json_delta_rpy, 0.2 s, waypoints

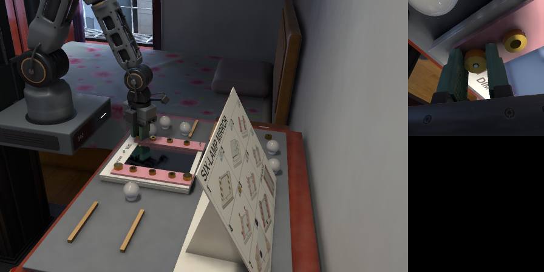R 361 1 53, 0 0 -100, 92 -39 0, 23. Base. Camera 716 -966 599, -13 87 -47, 98 18 6

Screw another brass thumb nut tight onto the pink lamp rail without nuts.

{"arm": {"position": {"x": -1.1, "y": 0.0, "z": 0.5}, "rotation": {"roll": 0.1, "pitch": 0.2, "yaw": -0.1}, "grip": 0.31}, "base": {"forward": -0.1, "left": 0.0, "turn_left": 0.0}}
